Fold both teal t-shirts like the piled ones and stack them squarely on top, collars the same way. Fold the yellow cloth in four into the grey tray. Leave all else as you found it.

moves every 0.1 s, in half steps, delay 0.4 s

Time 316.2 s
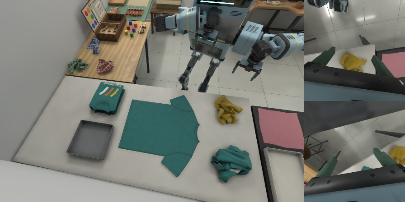C559 R586676464500600500583500444110e514642485 L645694412500600500583500444110e721639427

hold
B502499501
B507495505
B514490510
B521485514
B528481518
B535477522
B540474526
B544471529
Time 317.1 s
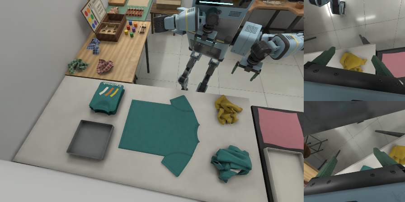C559 R583676462500600500584500446110e511642482 L643694411500600500584500445110e719639427

B548469532
B551467534
B554465535
B555465536
B555465536
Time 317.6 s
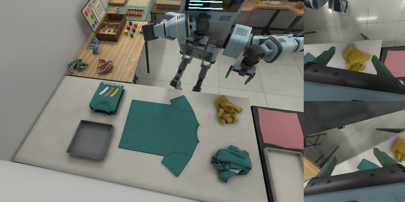C559 R566676448500600500589500454110e495642464 L631694403500600500588500453110e706639426

B553465535
B552466534
B549468532
B545470530
B541473527
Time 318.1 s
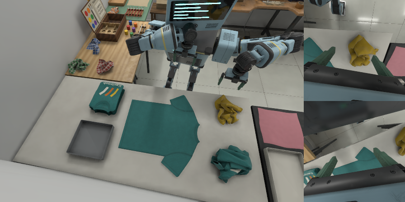C559 R546676427500600500594500467110e473642433 L616694390500600500594500466110e688639424

B536477524
B530481520
B523484515
B516489511
B509494506
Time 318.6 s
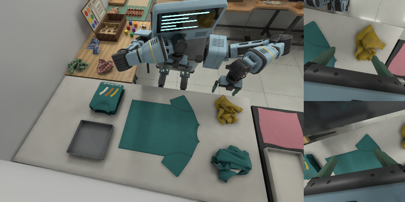C559 R530676406500600501597500477110e457642403 L604694378500600500597500476110e671639419

hold
hold
hold
hold
hold
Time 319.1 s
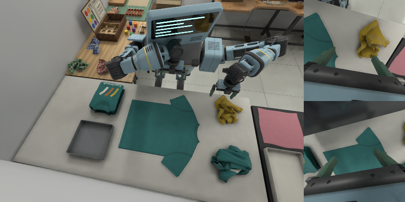C559 R525676398500600501598500482110e452642389 L601694373500600500598500481110e664639417

R492504498500506500497e488496505 L492502500500506500500
R482510499500514500492e475488511 L484504505500514500493
R468516498500522500500 L474506507500522500500
R460518496500528500494 L468510508500528500495
R456522497500530500500 L466512508500530500500
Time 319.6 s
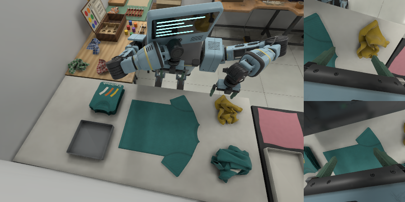C559 R526676398500600501598500481109e452642389 L601694373500600500598500480110e665639417

R458522496500532500495 L466510508500530500495
R458522496500532500500 L465508510500530500500
R458520496500530500494 L465508510500530502495
R458520496500530500500 L464510508500532502500
R458522496500530500495 L466510508500532500495
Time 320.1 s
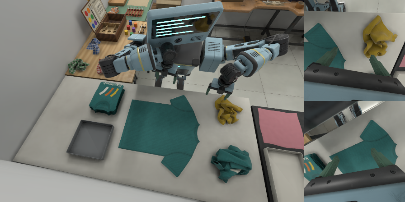C559 R516681397500600500591500459091e442642392 L593696375501600500591499458093e660634413

R458522496500530500500e455508523 L466510508500530500500
R458522496500530500495e453508525 L466510508500530500495
R458520496500530500500e457510524 L466510508500530500500
R458522496500532500494e457514524 L464510508500530500496
R458522496500532500500e459512526 L464510508502530502500
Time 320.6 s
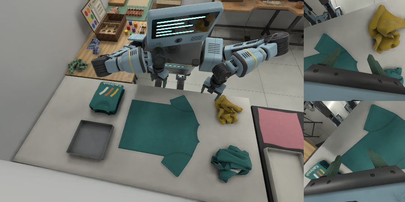C559 R505687396500600500575500434080e429645396 L584699378500600500575499433083e654628407

R456522497500530500495 L467510510502530502495
R458520496500530500500 L466510508500530500500
R458520496500530500494 L466510508500530500495
R458522496500530500500 L464508508500530502500
R458522496500530500495 L464508508500530502495e472502470
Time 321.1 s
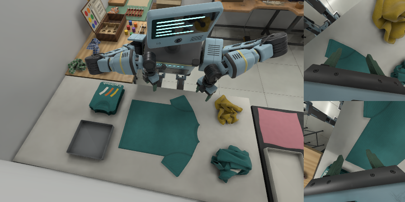C559 R493693396500600500553500415064e418648403 L574701380500600500553500415069e645623400

R458520496500532502500 L466510508500530500500e472506468
R456520497500532502494 L466510508500530500495e472512464
R458522496500530500500 L467510510500532500500e474518461
R458522496500530500495 L467510510500532500495e474522459
R458522496500530500500 L464510508500530502500e472524460
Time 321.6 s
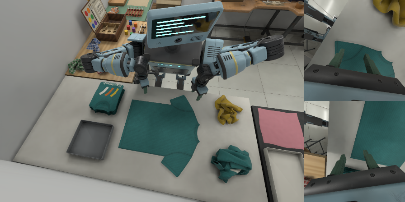C559 R482699395501600500527500404053e407653412 L564704382500600500527500404059e636621393

R458520496500530500496 L466510508500528502497e472524462
R462520498500528500500 L470510508500528500500e470518468
R468516498500524500500 L474508507500524500500e474518471
R476512497500518500500 L478504505500518500500
R482508497500512500500 L486504503500512500500
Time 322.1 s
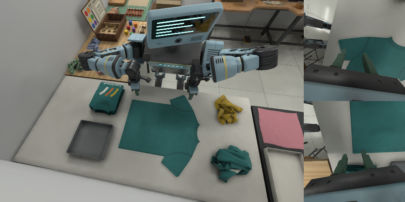C559 R470705394500600500498500400038e399658421 L555706385500600500498500400046e628626383

hold
R498502500500502500497 L498500500500502502497
R500500500500500500497 L500500500500500502497
R500500500
hold
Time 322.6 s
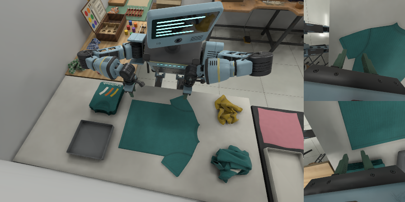C559 R463708393500600500480500402038e394661428 L549708386500600500481500402046e622629376

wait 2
R500502500
Re500490500 Le496496496
Re500484502 L500502500e494490494
Re500484502 Le492486494
Re500486500 L500502500502500498500e492486494
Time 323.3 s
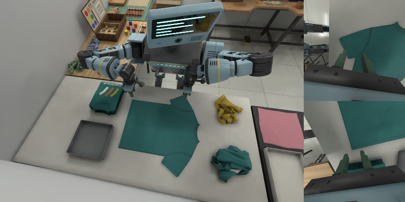C559 R463708393500600500480500402035e394661429 L549708386500600500480500402043e622629376

R500502500e500484502 L500500500e493488490
Re500480502 Le495494486
Re500478502 Le497500482
R500502500e502478502 L500502502e499502482
Re502478500 Le499504484
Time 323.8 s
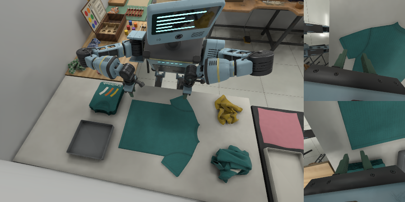C559 R463708393500600500480501402035e394658429 L549708386500600500480500402043e620627375

R498502500500500502500e502480500 Le501506486
Re502482500 L500500500500500502500e501504488
Re502476502 Le499502490
Re502470504 Le497500490
Re504470504 Le498502492
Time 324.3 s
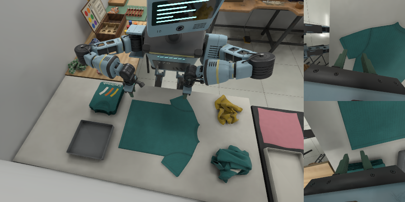C559 R463709393500600500480500402035e394652430 L549708386501600500481500402043e619626371

Re504468504 L498500500e498500496
Re506468504 Le498498498
Re506466504 L500498502e498496502
Re506470506 Le500496504
R498500498e506478504 Le502498506
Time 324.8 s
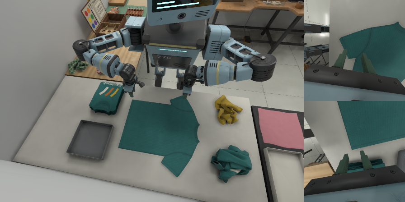C559 R463709393500600500480500402035e395645430 L549708386500600500481500402043e619627368

R500498498e504482504 L500498498
R500498500e500486504
R500496500498500500500e500490504 Le502502502
hold
hold
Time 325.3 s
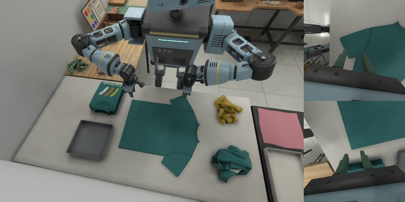C559 R463709393500600501480501402035e397637431 L549708386500600500481500402043e619626369

R500498500
hold
hold
hold
hold
L504498498
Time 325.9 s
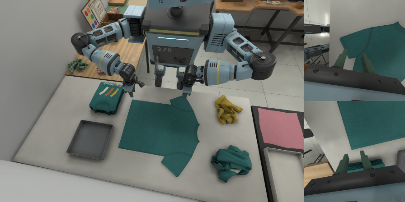C559 R463708393500600500480500402035e398635431 L549708386500600500481500402043e619626369

L510498493498500498500
L515498487496500496500
L519496483496498494500e508484506
L525496481496496494500e510478507
L531494476494494494500e515474509
L539494474494494492500e519476511
L542488470491494490500e517472513
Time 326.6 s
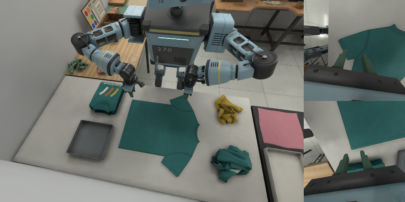C559 R463708393500600500480500402035e398635431 L552708384502600498481499402043e620625370

L548488469491494490500e519472517
L554488467491492490500e523470521
L558484465489490489500e527464522
L564484466489488489500e525466525
L568480468491488488500e532468528
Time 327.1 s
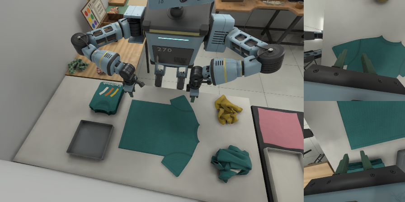C559 R463708393500600500480500402035e398635431 L562706377509599493486494401043e625619373

L570476468491488488500e536464534
L574474470491486488500e532462536
L579476475491484488500e534470538
L579468477489484491500e539466546
L581474483493484490500e539474546
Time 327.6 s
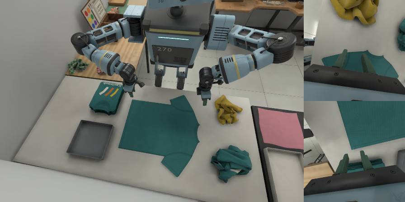C559 R463708393500600500480500402035e398635431 L579701368520597486495486401043e633610379

L579472487494482492500e541478550
L580474493494480494500e541478554
L578478500494482494500e541484554
L574480506496482496500e541492556
L569484510496482498500e541498556
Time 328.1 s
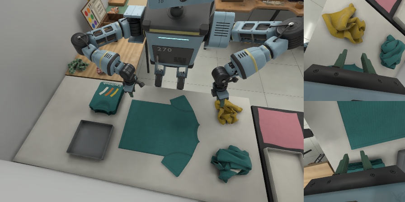C559 R463708393500600500480500402035e398635431 L600694362530594482508479403043e644602391

L565488514498482500500e539504556
L559492519498484502500e537508556
L551500521500484504500e537516554
L541506524500486508500e535522552
L533512524503486510500e535530548
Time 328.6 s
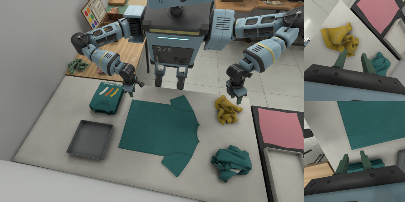C559 R463708393500600500480500402035e398635431 L620689363535592484524475406043e656599406

L525514525503488510500e533534544
L517520525503492510500e528540538
L507522524503494512500e526544535
L497526522505496514500e524548529
L487528519505498516500e519552521
